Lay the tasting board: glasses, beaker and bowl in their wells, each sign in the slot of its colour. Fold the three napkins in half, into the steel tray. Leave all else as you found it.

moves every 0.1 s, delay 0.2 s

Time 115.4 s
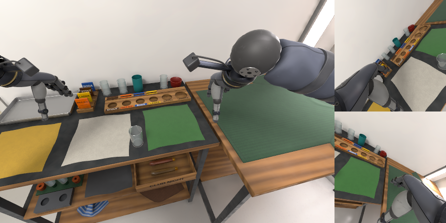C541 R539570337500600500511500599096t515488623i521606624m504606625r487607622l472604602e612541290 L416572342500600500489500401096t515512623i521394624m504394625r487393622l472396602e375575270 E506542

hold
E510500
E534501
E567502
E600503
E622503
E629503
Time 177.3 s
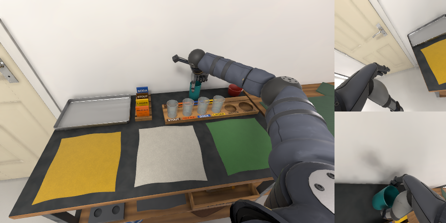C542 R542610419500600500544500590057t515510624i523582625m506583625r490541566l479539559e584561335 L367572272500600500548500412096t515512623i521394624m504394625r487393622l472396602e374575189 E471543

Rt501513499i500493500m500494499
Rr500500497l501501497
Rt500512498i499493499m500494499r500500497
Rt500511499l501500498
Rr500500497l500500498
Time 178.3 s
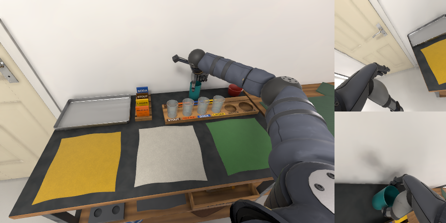C542 R542610419500600500544500590052t515513624i523580625m506580625r490541559l479540554e584561335 L367572272500600500548500412096t515512623i521394624m504394625r487393622l472396602e374575189 E471543

R501492499r499501499l500501498
R503486499
R505479499
R509475498
R519476497500499500500
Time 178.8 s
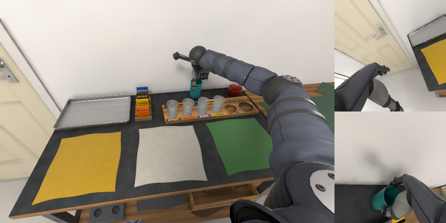C542 R543605419500600500544500590052t515513624i524580626m506580625r490542556l478541551e585560334 L367572272500600500548500412096t515512623i521394624m504394625r487393622l472396602e374575189 E471543

R528483496e520489491
R534491495e523492488
R536497494
R537499494
R536499494
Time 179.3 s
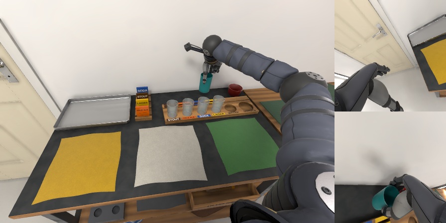C542 R556596417500600500544500590052t515513624i524580626m506580625r490542556l478541551e593555330 L367572272500600500548500412096t515512623i521394624m504394625r487393622l472396602e374574189 E471543

R536499494
R535499491
R532499485
R526500478
R518500471
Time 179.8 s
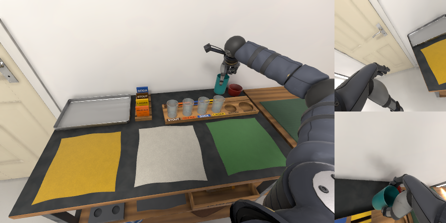C542 R576596412500600500544500590052t515513624i524580626m506580625r490542556l478541551e605555321 L367572272500600500548500412096t515512623i521394624m504394625r487393622l472396602e374574189 E471543

R511500466
R507501464
R505504467
R504509473
R503513482
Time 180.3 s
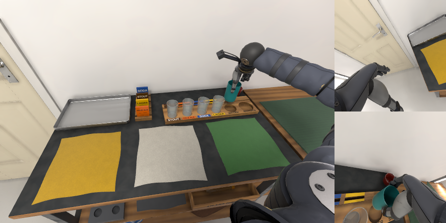C542 R583596396500600501544499590052t515513624i524580626m506580625r490542556l478541551e618553308 L367572272500600500548500412096t515512623i521394624m504394625r487393622l472396602e374574189 E471543

R501514492
R500510498
R500505500
hold
hold
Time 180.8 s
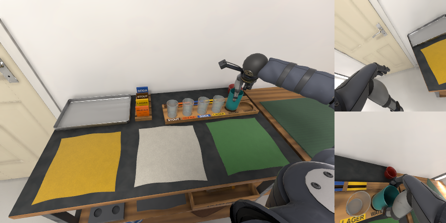C542 R584602389500600500544500590052t515513624i524580626m506580625r490542556l478541551e622551301 L367572272500600500548500412096t515512623i521394624m504394625r487393622l472396602e374574189 E471543

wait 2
R499500500
R499502499
R499503499
R500504500t502512499r500501499
R500504500
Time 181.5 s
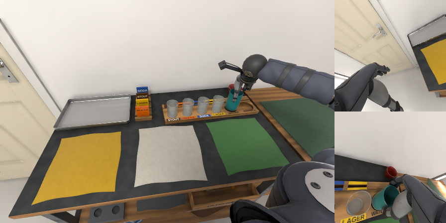C542 R584603389500600500544500590052t515513624i524580626m506580625r490542556l478541551e622552301 L367572272500600500548500412096t515512623i521394624m504394625r487393622l472396602e374574189 E471543

R500504500
R500503500
R500503500
R500503500
R500503500
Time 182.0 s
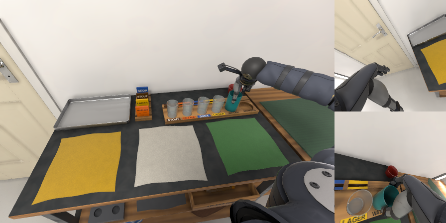C542 R584605389500600500544500590052t516513625i524580626m506580625r490543556l478541551e622552301 L367572272500600500548500412096t515512623i521394624m504394625r487393622l472396602e374574189 E471543

R500503500
R500504500
R500503499
hold
R500501500500501499500
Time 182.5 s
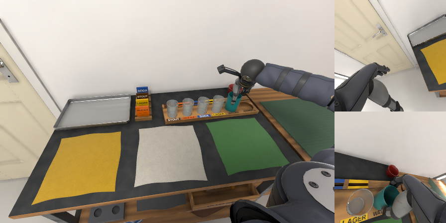C542 R584607389500600500544500590052t516513625i524580626m506580625r490543556l478541551e622552302 L367572272500600500548500412096t515512623i521394624m504394625r487393622l472396602e374574189 E471543

hold
R500501500500500500500
hold
hold
Rt500507500i499496500m500497500
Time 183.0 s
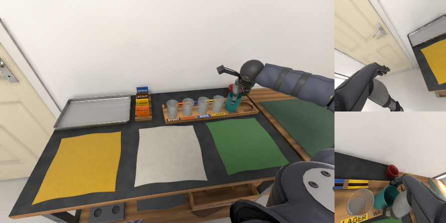C542 R584607389500600500544499590052t516513625i524580626m506580625r490543556l478541551e622552302 L367572272500600500548500412096t515512623i521394624m504394625r487393622l472396602e374574189 E471543

Rt500501500i500499500m500499500
Rt500499500i500501500m500501500
Rt500497500i500503500m500503500
Rt500496500i500504500m500504500
Rt500493500i500507500m500507500r500499502l500499501
Rt500491500i500509500m500510500r500498504l500499503
Rr500499503l501498506
Rt499496500r500499506
Rr500499505l500499502
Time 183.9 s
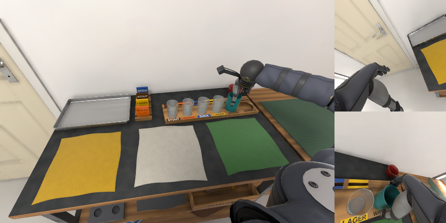C542 R584607389500600500544500590068t516505625i524588626m507588625r490542558l478541552e622552302 L367572272500600500548500412096t515512623i521394624m504394625r487393622l472396602e374574189 E471543

Rr500500504l500500502
Rr500500502
Rr500500502
Rl501500502
hold
R500498500t500492500i500509500m500509500r500500501
R500493500t500491500l500500501
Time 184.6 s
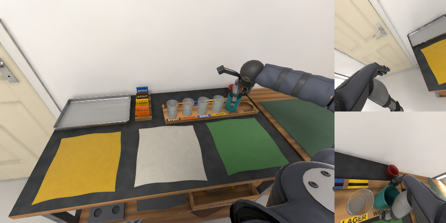C542 R584607389500600500544499590076t515501625i524592626m507592625r490540565l478539558e622552302 L367572272500600500548500412096t515512623i521394624m504394625r487393622l472396602e374574189 E471543

R500487500
R500481500
R502477502
R504475509500501500500
R507481517500502500500
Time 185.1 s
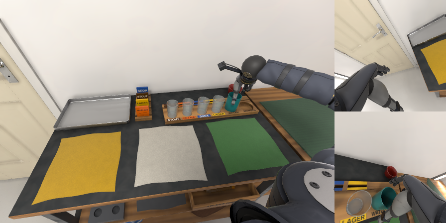C542 R584602389500600500544500590094t515493624i524601626m507601625r490540566l479539560e622552301 L367572272500600500548500412096t515512623i521394624m504394625r487393622l472396602e374574189 E471543

R511491524500503500500
R513500528500503500500
R514504529500503500500
R514506529500504500500
R513506528500504500500
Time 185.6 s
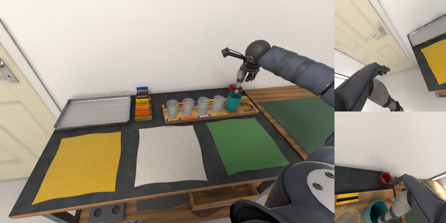C542 R589595399500600500547500588094t515492624i524601626m507601625r490540566l479539560e618553307 L367572272500600500548500412096t515512623i521394624m504394625r487393622l472396602e374574189 E471543

R513505528501503500500e486501518
R513505529501503500500e484499518
R513506528501503500500
R513510527
R512515524500501499500
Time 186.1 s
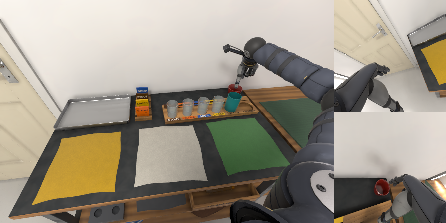C542 R596598415499600500553501585094t515492624i524601626m507601625r490540566l479539560e610554317 L367572272500600500548500412096t515512623i521394624m504394625r487393622l472396602e374575189 E471543

R509521520
R506525514
R504525509
R503521505
R501516502
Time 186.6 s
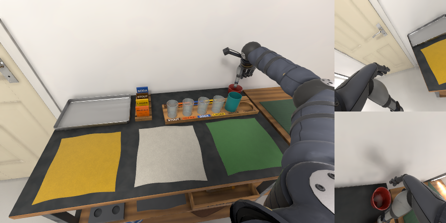C542 R602607426500600499554501584094t515492624i524601626m507601625r490540566l479539560e600557325 L367572272500600500548500412096t515512623i521394624m504394625r487393622l472396602e374575189 E471543

R500510500
hold
hold
R500500500
hold
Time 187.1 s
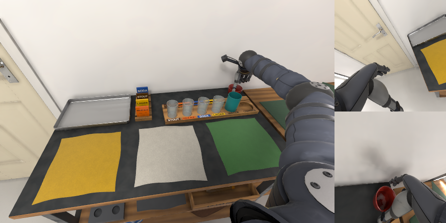C542 R602615428500600500555500584094t515492624i524601626m507601625r490540566l479539560e598560327 L367572272500600500548500412096t515512623i521394624m504394625r487393622l472396602e374575189 E471543

R500500500
hold
R500500500t500502501m500499500
R500502500t500507502i500497501m500496501r500500498l500500499
R500504500t500502500i499500500m500499500r500499500l501500500
R500506500t500505501i500498500m500498500r500500499l500500499
R500508500t500507501i500497501m500497500r500500497l501500497
R500508500t500509502i500496501m500496500r500500497
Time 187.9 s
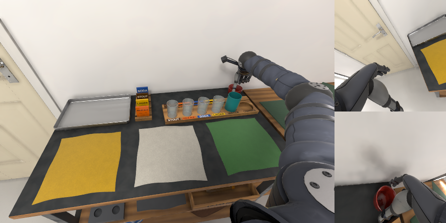C542 R602616428500600500555500584089t515496625i523600626m507599626r490540566l479539559e598561327 L367572272500600500548500412096t515512623i521394624m504394625r487393622l472396602e374575189 E471543

R500507500t500507501m500496500r500500497
R501505500i500498500r500500497l501501498
R501504500t500504500i500498500m500498500l501501498
Rt500490498i500504499m500505500r500500502l500499502
Rt500487497i500505498
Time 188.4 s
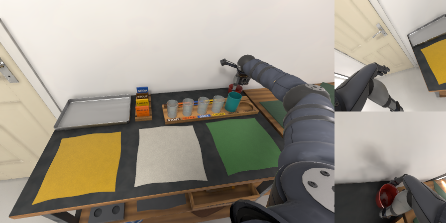C542 R602620428500600500554500584075t515505627i523595627m506594626r490540561l479540555e597562327 L367572272500600500548500412096t515512623i521394624m504394625r487393622l472396602e374575189 E471543

hold
Rt500496499r500500502l500500502
Rt500507500i500494500m500492500r500500503l500501502
Rt500513500i500487500m500489500
Rt500512500i500487500m500489500
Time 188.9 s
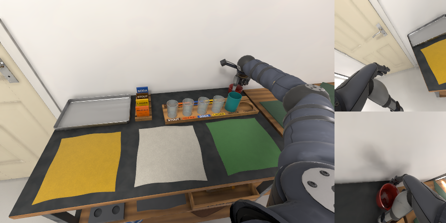C542 R602620428500600500554500584091t515493624i524600625m507599626r490540564l479539558e597562327 L367572272500600500548500412096t515512623i521394624m504394625r487393622l472396602e374575189 E471543

Rt500501500i500499500m500499500
Rt500502501i500500501m500499500r500501499l500500499
Rt500509501i500497501m500497500r500500497l500500497
Rt501516500i500490500m500491499l501500497
Rr500500497
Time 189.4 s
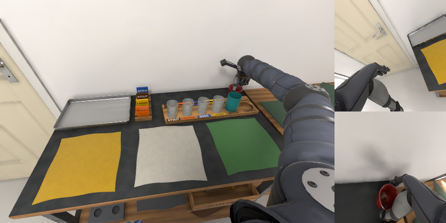C542 R602620428500600500555500584071t515504625i524590626m507589626r490540566l479539559e597562327 L367572272500600500548500412096t515512623i521394624m504394625r487393622l472396602e374575189 E471543

Rr500500497l501501498
Rr500500497l500500498
Rt500513499r500500497l500500498
Ri499494500r500500497l500500498
hold
Rr500501497l500501498
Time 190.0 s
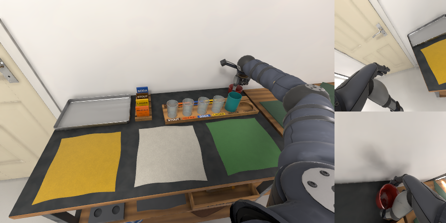C542 R602620428500600500555500584066t515507625i524587626m507588625r490540560l479540555e597562327 L367572272500600500548500412096t515512623i521394624m504394625r487393622l472396602e374575189 E471543

hold
R500497500
R500493500r499501499l500501499
R500487499
R500480498
R500476494r500501499l500500499
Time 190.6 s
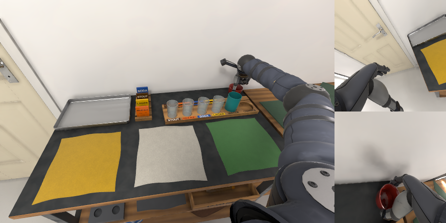C542 R602619428500600500555500584066t515507625i524587626m507588625r490541557l479541552e597562327 L367572272500600500548500412096t515512623i521394624m504394625r487393622l472396602e374575189 E471543

R501476488500498500500
R502481480500495500500
R503489473500491500500
R503496469500489501500
R503499468500489501500
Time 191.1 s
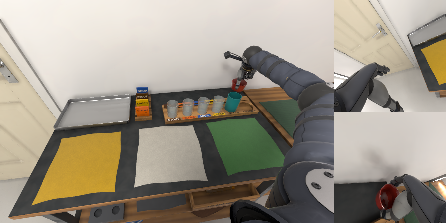C542 R603608423501600500552500586066t515507625i524587626m507588625r490542556l478541551e605558322 L367572272500600500548500412096t515512623i521394624m504394625r487393622l472396602e374575189 E471543

R502500468500489501500
R502500469500488500500
R503500469500489500500
R503500468499490500500
R502503471499493501500
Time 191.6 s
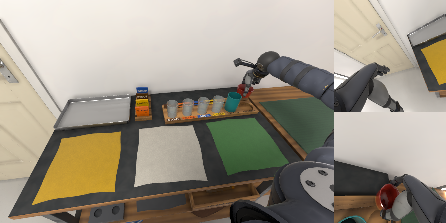C542 R604607406500600501533499595066t515507625i524587626m507588625r490542556l478541551e620553305 L367572272500600500548500412096t515512623i521394624m504394625r487393622l472396602e374575189 E471543

R501508478e510496481
R500512486e506501489
R499512495500500500500
R499509499
R499505500
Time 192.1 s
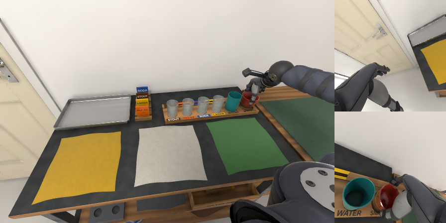C542 R605610393500600500523500597066t515507625i524587626m507588625r490542556l478541551e626549293 L367572272500600500548500412096t515512623i521394624m504394625r487393622l472396602e374574190 E471543

hold
hold
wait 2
R500501500499500499500
R500503500498500497500
R500504500498500496500
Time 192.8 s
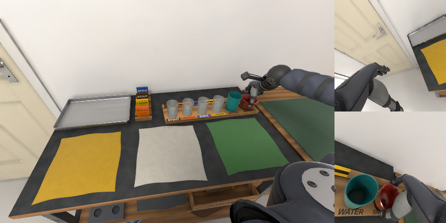C542 R605613392500600500523500597066t515507625i524587626m507588625r490542556l478541551e626549293 L367572272500600500548500412096t515512623i521394624m504394625r487393622l472396602e374574189 E471543

R499504500498500496500
R499504500499500498500
R500504499
R501503499
R500503500
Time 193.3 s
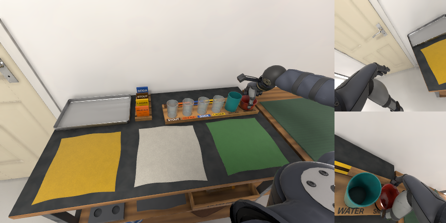C542 R605615392505600497523502597066t515507625i524587626m507588625r490542556l478541551e625550295 L367572272500600500548500412096t515512623i521394624m504394625r487393622l472396602e374574189 E471543

R499503500
R500503500
R500502500
R500503500
R500503499
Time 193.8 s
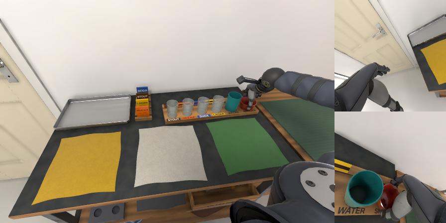C542 R605617392505600497523502597066t515507625i524587626m507588625r490542556l478541551e625550296 L367572272500600500548500412096t515512623i521394624m504394625r487393622l472396602e374574189 E471543

R500503499t502513500r500501500
R500504500
R500504500
R500500500
hold
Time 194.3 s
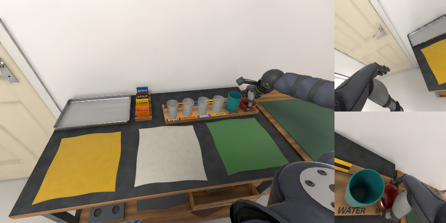C542 R605618392505600498523501597066t516507625i524587626m506587625r490543556l478541551e625550296 L367572272500600500548500412096t515512623i521394624m504394625r487393622l472396602e374574189 E471543

hold
Rt500513499i499494500
hold
R500500500
Rt500507500i500497500m500497500
Rt500500501i501500500m500500501
Rt500498500i500502500m500502500
Rt500497500i500503500m500503500
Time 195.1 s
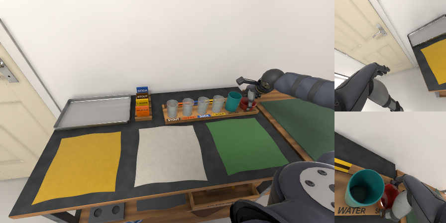C542 R605618392505600497523501597066t516507624i524587625m506587625r490543556l478541551e625550296 L367572272500600500548500412096t515512623i521394624m504394625r487393622l472396602e374574189 E471543

Rt500497500i499504500m500504499
Rt500493500i500508500m500508500r500499502l500499501
Rr500500504l501497503
Rt499495500r500499503l501498505
Rr500498506
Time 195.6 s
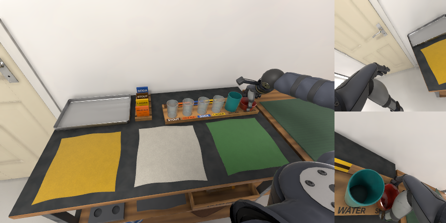C542 R605618392505600497523502597077t516501625i524593626m506593625r490543556l478541551e625550296 L367572272500600500548500412096t515512623i521394624m504394625r487393622l472396602e374574189 E471543

hold
Rr500500503l500501503
Rr500500502l500500504
Rr500500502l500500502
Rl500500501
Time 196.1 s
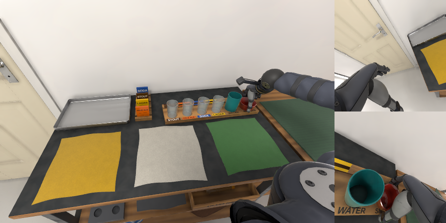C542 R605618392505600497523502597086t515496625i524597626m506597625r490541563l479539556e625550296 L367572272500600500548500412096t515512623i521394624m504394625r487393622l472396602e374574189 E471543

Rl500500501
R500497500r500500501
R500490500
R501481500
R501472500
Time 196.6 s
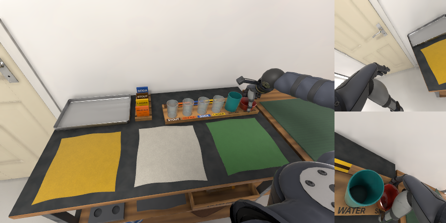C542 R605617392505600497523502597086t515496625i524597626m506597625r490540566l478539560e625550296 L367572272500600500548500412096t515512623i521394624m504394625r487393622l472396602e374574189 E471543

R501464500
R500458500
R491460499500499500500t500507500i500492500m500492500
R477469497500498500500t500511500i500489500m500488500
R465481495500497501500i500489500m500488500
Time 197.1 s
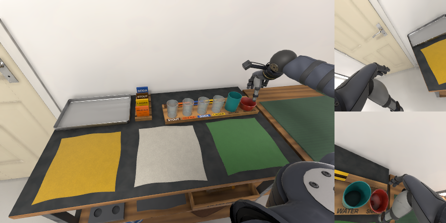C542 R605599392505600498523501597086t515496625i524597626m506597625r490540566l478539560e626549294 L367572272500600500548500412096t515512623i521394624m504394625r487393622l472396602e374574189 E471543

R458492495500496501500t500509500i500489500m500488500
R455499495500496500500t500509500i500489500m500488500
R455502494500496500500t500509500i500489500m500488500
R455502494500495501500t500509500i500488500m500488500
R455501494500495501500t500509500i500494500m500494500
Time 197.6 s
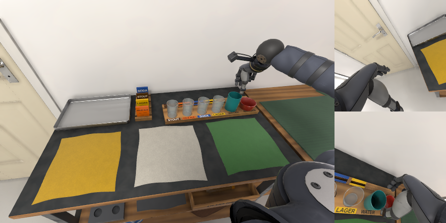C542 R584592390505600498517501599051t515512625i524578626m506577626r490540566l478539560e623550298 L367572272500600500548500412096t515512623i521394624m504394625r487393622l472396602e374574189 E471543

R455501494500496501500t500510500i500494500m500494500
R454501494500496501500t500501499m500498499
R454501494500495501500t500505499i499493499m500495499r500500499l501500499
R455500494500495501500t500501500i500499500m500499500r499500500l501500500
R455500494500496501500t500508499i500498499m500498499r500500499l501500499e481503523
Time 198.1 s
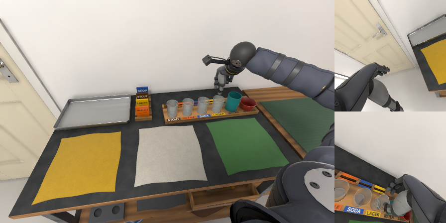C542 R559593387503600499508501600030t515522624i524568626m506567625r490540566l478539560e617553308 L367572272500600500548500412096t515512623i521394624m504394625r487393622l472396602e374574189 E471543

R455501495500496501500t500502500i500501500m500501500r500500501l500500501e479501523
R455501494500495501500t500503500i500499500m500499500l500499500
R455501494500495501500t500506499i499497500m500497500r500500498l500500498
R455500494500496501500t500500501i500501500m500501500r500499500l501500500
R455501494500496501500t500499500r500500501l500500501
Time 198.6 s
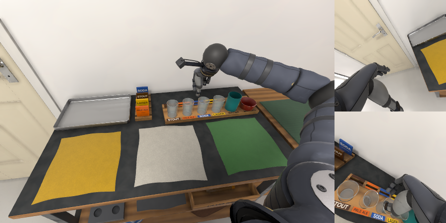C542 R535593383502600499499501600023t515527624i524565625m506565625r490540566l479539560e607555320 L367572272500600500548500412096t515512623i521394624m504394625r487393622l472396602e374574189 E471543

R455501494500495501500m500503501r500500501l500500501
R455501494501495500500
R455501494501496501500
R455501494500496501500
R455501494e464500515
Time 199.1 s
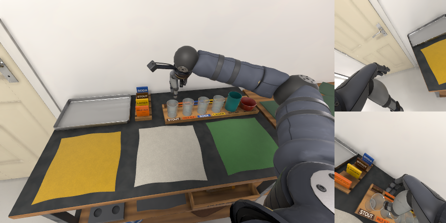C542 R512593381501600500492500600024t515528624i524566625m506567625r490540566l479539560e591558332 L367572272500600500548500412096t515512623i521394624m504394625r487393622l472396602e374574189 E471543

R455500494e460499514
R455501494e459499512
R455503495
R462509496
R474519496
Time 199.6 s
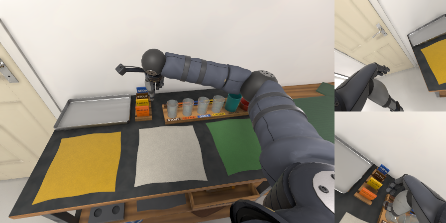C542 R485594378500600500488500599024t515528624i524566625m506567626r490540566l479539560e570559340 L367572272500600500548500412096t515512623i521394624m504394625r487393622l472396602e374574189 E471543

R487523498
R496520499
R500513500
R500506500
hold
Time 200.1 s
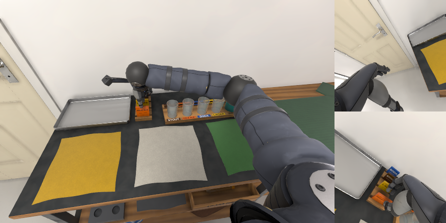C542 R475604376500600500488500599024t515528624i524567625m506567626r490540566l479539560e558563341 L367572272500600500548500412096t515512623i521394624m504394625r487393622l472396602e374574189 E471543

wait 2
R501501500
R501503500500499500500
R501506500
R500508500
R500509500
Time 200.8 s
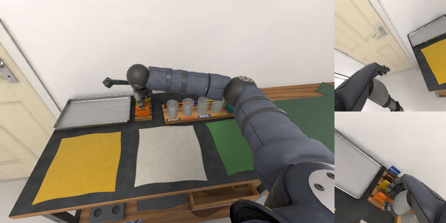C542 R475605376500600500488500599024t515528624i524567625m506567626r490540566l479539560e559564341 L367572272500600500548500412096t515512623i521394624m504394625r487393622l472396602e374574189 E471543

R500509500
R500507500
R500505501
hold
hold
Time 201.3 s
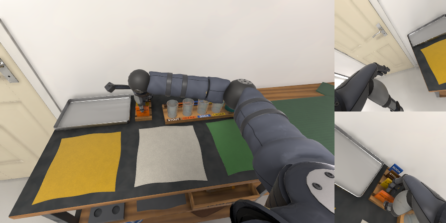C542 R476610376500600500488500599024t515528624i524567625m506567626r490540566l479539560e559566341 L367572272500600500548500412096t515512623i521394624m504394625r487393622l472396602e374574189 E471543

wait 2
Rt500504500i500497500m500495499
Ri500496500
Rt500504500i500496500m500495500
Rt500503500i500496500m500496500
Rt500503500i500496500m500496500
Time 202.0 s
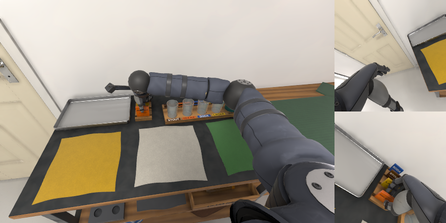C542 R475610377500600500488500599019t515530624i524564625m506563625r490540566l479539560e559567341 L367572272500600500548500412096t515512623i521394624m504394625r487393622l472396602e374574189 E471543

Rt500503500i500496500m500495500
Rt500503500i500495500m500495500
Rt500503500i500495500m500495500
Rt499504500i500495500m500495500
Rt499499500i500495500m500501500
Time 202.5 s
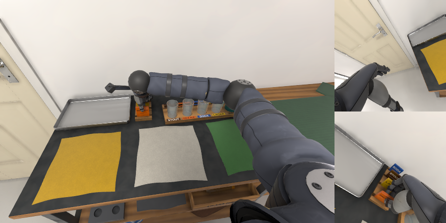C542 R475610377500600500488500599008t516534624i524558625m506557625r490540566l479539560e559567341 L367572272500600500548500412096t515512623i521394624m504394625r487393622l472396602e374574189 E471543

Rt500503499i500499499m500498499
Rt501510496i499497498m499495497r500500498l500500498
Rt502518494i498495497m499492496r500500497l501500497
Rt502518494i498493497m499492496r500500497
Rr500500497l501501497
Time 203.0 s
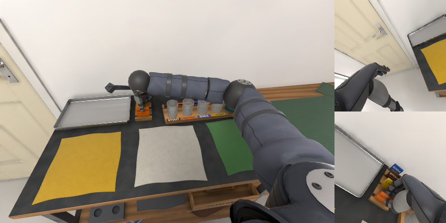C542 R475610377500600500488500599005t515535624i524555625m506555625r490540565l479539559e559567341 L367572272500600500548500412096t515512623i521394624m504394625r487393622l472396602e374574189 E471543

Rt502515495i499492497r500500497
Rr500500497l500500498
Rr500500497l500500498
hold
Rr500501497l500501498
